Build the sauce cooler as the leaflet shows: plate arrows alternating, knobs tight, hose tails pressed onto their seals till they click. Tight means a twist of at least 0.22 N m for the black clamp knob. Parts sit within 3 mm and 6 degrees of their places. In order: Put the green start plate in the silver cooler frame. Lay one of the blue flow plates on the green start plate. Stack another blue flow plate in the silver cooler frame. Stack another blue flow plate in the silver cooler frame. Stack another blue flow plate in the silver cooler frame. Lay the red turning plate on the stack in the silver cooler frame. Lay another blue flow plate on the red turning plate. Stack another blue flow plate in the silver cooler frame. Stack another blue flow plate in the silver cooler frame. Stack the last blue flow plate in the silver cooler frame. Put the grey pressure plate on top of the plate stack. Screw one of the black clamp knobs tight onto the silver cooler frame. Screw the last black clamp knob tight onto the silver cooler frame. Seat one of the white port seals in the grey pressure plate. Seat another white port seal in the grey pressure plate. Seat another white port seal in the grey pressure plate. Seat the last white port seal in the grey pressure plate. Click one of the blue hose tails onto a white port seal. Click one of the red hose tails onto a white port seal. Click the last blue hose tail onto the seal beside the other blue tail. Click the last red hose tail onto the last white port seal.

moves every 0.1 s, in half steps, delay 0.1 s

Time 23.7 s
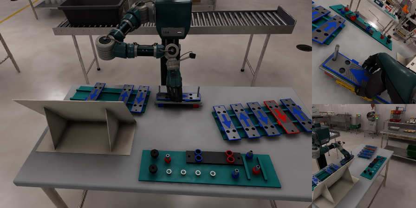C540 R524669464514599499496500400055t515512624i521583625m504581624r487582622l473579609e436614495

Rt500495500m500511501l500509500
Rm500503500
R500488503m500498500
R500468503m500496500
R486450504500494500500
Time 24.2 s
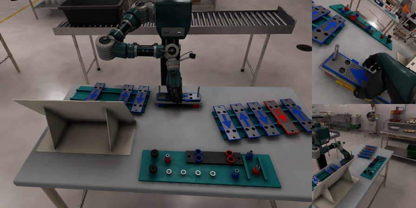C540 R524669464514599500496500400069t515505624i521588625m504590625r487588622l473590609e435614495

R461444508499484502500t500501500
R433442511499476502500e416454551
R416444516502470501500e399452573
R408448517502466501500e394454592
R402454517502464501500
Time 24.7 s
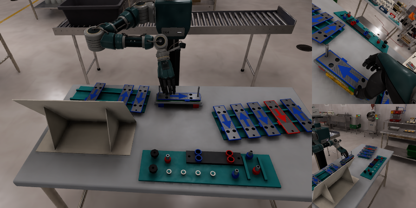C540 R511655466513599501511500401067t515506624i521588625m504588625r487588622l473590609e420605504

R400464518502464501500
R400478518500462500500
R398496519500462500500
R396512520502462501500
R394520518502460501500
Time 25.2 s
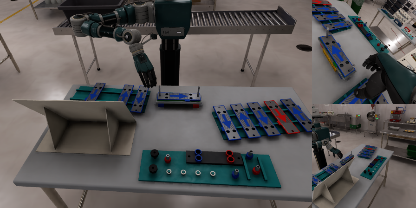C540 R485648471511599505543500410067t515506624i521588625m504588625r487588622l473590609e398599534

R397524518502460501500
R397524518499460502500
R396524520499460502500
R396524520499460502500
R396524520502460501500
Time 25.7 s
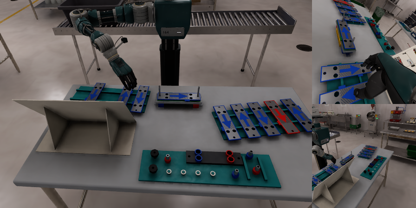C540 R457654475508599508571500429067t515506624i521588625m504588625r487588622l473590609e392600556

R397524521502460501500
R397524521500460500500
R396524520499460502500
R397522518499460502500
R402522517500462503500
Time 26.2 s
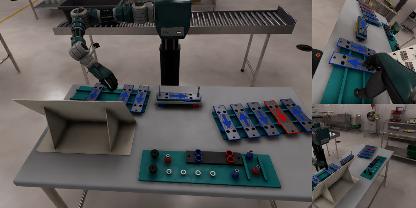C540 R429660480505599510591500458067t515506624i521588625m504588625r487588622l473590609e391601561

R414522516500466503500e502500478
R433524514500474500500e501502476
R460528509500484500500e502502481
R479526507500490503500
hold
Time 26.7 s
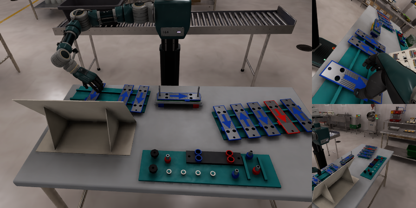C540 R409667483502599510598500482067t515506624i521588625m504588625r487588622l473590609e392602557

hold
R502498501
hold
R502508501
R502528501500502500500
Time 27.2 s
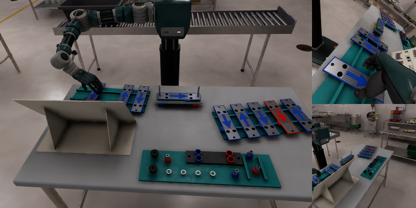C540 R408668483501599510599501484067t515506624i521588625m504588625r487588622l473590609e392602556

R502542501
R502540501
R502526501498500499500
hold
R503502502
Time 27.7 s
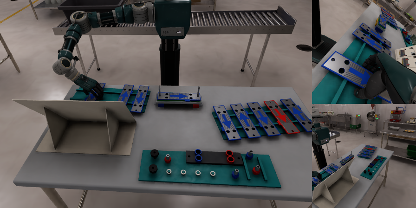C540 R407677483501599510599500483067t515506624i521588625m504588625r487588622l473590609e392604555

hold
Rt500505500i500495500m500495500r500495500l500495500
Rt500511500i500490500m500489500r500489500l500489500
Rt500504500i500498500m500499500r500495500l499495500
Rt501517498i500492499m500496499r500495500l499496500
Rt502531493i500486498m500493498r500496500
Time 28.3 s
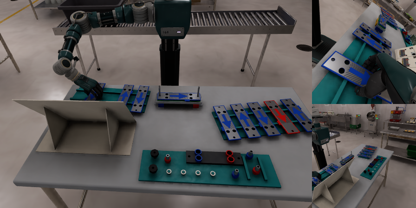C540 R408677483501600510599500483054t515512625i521581626m504581626r487581622l473581609e392604555

Rt503540488i499479496m500489497r501494499
Rt502537489r501493499
Rt502538488i500476495m500487497l500497500
Rt501535490i500478496m500488498r500494499
Rt500531492i500481497m501489498r500495499
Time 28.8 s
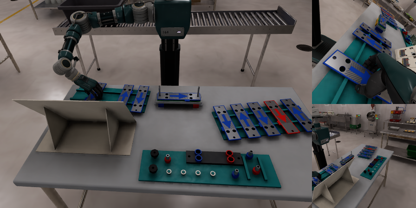C540 R408677483501600510599500483050t517516624i521581625m504581625r487580622l472578609e392604555

R504490501t500526494i500484498m501491499
R510478500500502500500t499522496i500487499m501493499r501496500l500499500
R524468499500508500500t499518497i500489499m500494499r501497500
R548466494500516500500t498516497i500490499
R571466490500526500500t499516497m500495499
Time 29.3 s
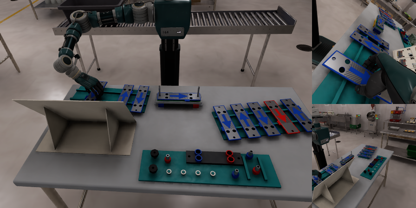C540 R411673482502599510598500480051t516515625i521581625m504581625r488580622l472576609e392603556

R591464485500534500500t499520497i500489499m500494499
R604464485500538500500t500526495i500486498m500493499
R608464486499538502500t501528494i500485498m500492499r500496500
R608462486499538502500
R608462483500540500500
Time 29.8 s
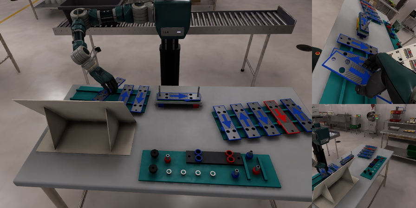C540 R435664478504599509587501451050t515515624i521580625m504580625r488580622l472576609e391601560

R608462483498540499500t501527494
R609464484498540499500e502494471
R609462484498540499500t501525495i499486498e505488455
R609462484500540500500e510488442
R609464484500540500500t501524495i499487498e517492430
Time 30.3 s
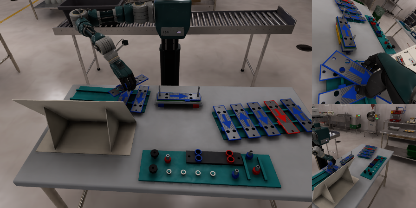C540 R463655474508599507565501424050t515515624i521580625m504580626r487580622l472576609e392600554

R611466485500542497500t501523496m501493499e522494413
R609470484498542499500e534494402
R609476484498540499500i500488499
R610482482498540499500
R611490485500540497500
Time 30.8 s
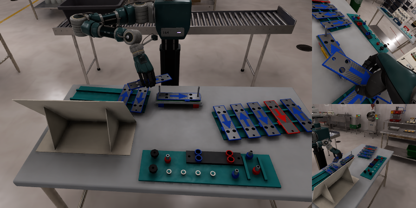C540 R490648469510599504535500406051t515515624i521580625m504580626r487580622l472576609e400598530

R610496487500540500500
R608498486500540500500e607502386
R600500487498536499500e608498404
R584504490498530499500e597500429
R563508494498524499500e575504450
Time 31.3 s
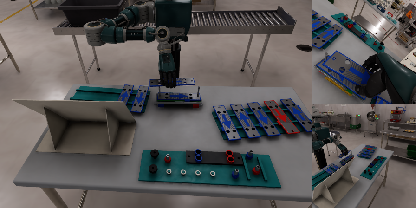C540 R517648465512599501502501400051t515515624i521580625m504580626r487580622l472576609e425598500

R538516497500514500500
R517516501500506500500
R506510502
hold
hold
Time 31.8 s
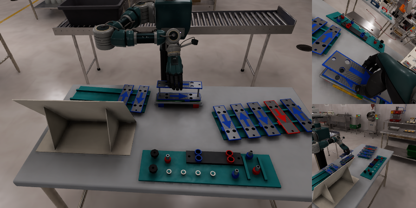C540 R524651464512599500493501400051t515515624i521580625m504580626r487580622l472576609e436600493

R500500503500496500500
R500502503500494500500
R500506503
R502508501
R502510501
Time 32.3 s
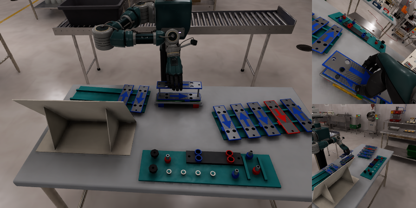C540 R524652464512599500496501400051t515515624i521580625m504580626r487580622l472576609e436601493

R503510502
R502508504
hold
hold
hold
R503520502
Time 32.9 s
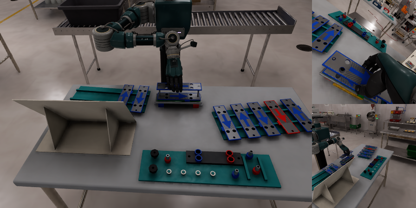C540 R523654464512599500496501400051t515515624i521580625m504580626r487580622l472576609e435602493

R503544502499500502500
R503558502
R503554502
R502544501e500520503
R500532500t501517497i500490499m500495499r500497499l500499500
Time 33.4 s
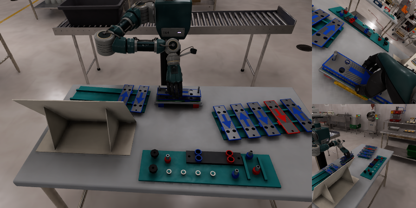C540 R524664464512599500496500400051t516515624i521581625m504580626r487580622l472576609e436608493

R502516501t500506500i500497500m500498500r500499500
Rt500499500i500501500m500501500r500501500l500501500
R503498502t500499500i500502500m500502500r500502500l500502500
Rt500499500i500502500m500502500r500502500l500503500
Rt500498500i500502500m500502500r500503500l500503500
Rt500493500i500505500m500505500r500505500l500508500
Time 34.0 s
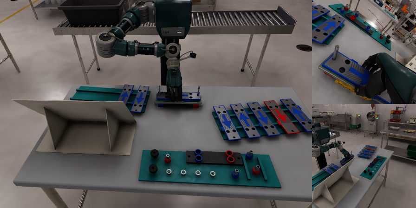C540 R524668464512599500496500400055t516512625i521583626m504582626r487582622l472578609e437610494

Rt500493500i500506500m500505500r500506500l500509500
Ri500503500
R502496501l501502500
R499476502t499500500l501501500
R493456502500496500500l500501500
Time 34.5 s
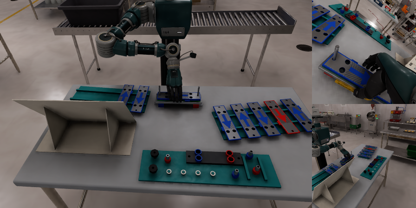C540 R524668464512599500496500400067t516505625i521588626m504588626r487588622l473588609e437610494

R475446506500484500500l499502500
R454448510500472500500
R437452512500464500500
R432456512502460501500e408462572
R432462512502460501500e414464577
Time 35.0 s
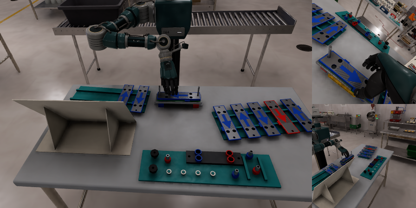C540 R515656466512599501513500401067t515506625i521588626m504588626r487588622l472589609e423602501

R433464511502460501500
R432470512502460501500
R432476512500458500500
R430486514500458500500
R432494512500458500500
